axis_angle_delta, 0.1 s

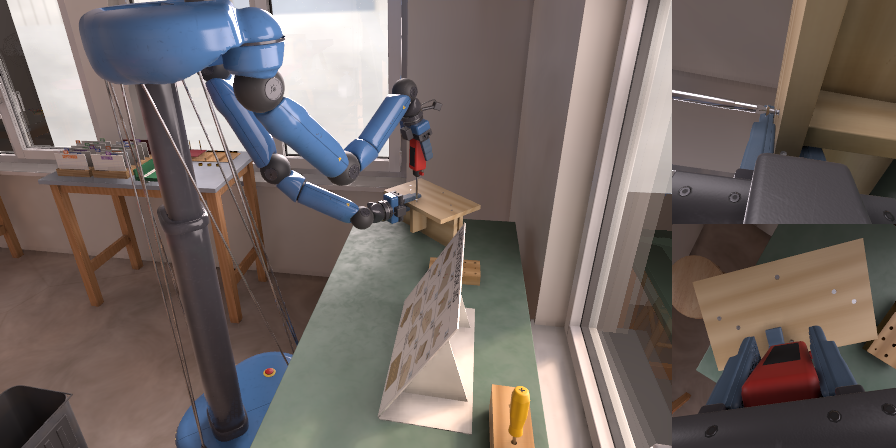R 648 -44 1106, 33 2 -94, 4 -100 0, 46. L 644 -16 932, 100 8 1, 1 0 -100, 19. Base. Camera -248 -1307 1648, 37 81 -46, 90 -44 -6

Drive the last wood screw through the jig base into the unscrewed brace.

right position: 0.1 0.0 -1.3; rotation: 0.15 -0.68 -0.72 0.8; gripper: 3.6
left position: 0.1 0.0 0.2; rotation: -0.12 0.99 0.05 0.6; gripper: 0.0
base: 0.0 0.0 0.0
